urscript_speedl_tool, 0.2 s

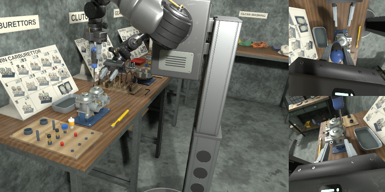R -172 420 1186, -33 42 -84, -93 0 37, 48. L -219 293 1133, -2 100 2, 81 3 -59, 33. Base. Camera 1428, 3 40 92, 100 -6 0

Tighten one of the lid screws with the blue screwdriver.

speedl(in_tool([0.000, 0.000, 0.000, 0.00, 0.00, 0.00]), a=5) # right
rq_move(145) # right
speedl(in_tool([-0.003, 0.009, 0.000, 0.00, 0.01, 2.18]), a=5) # left
rq_move(255) # left
set_base([0.000, 0.000, 0.00])
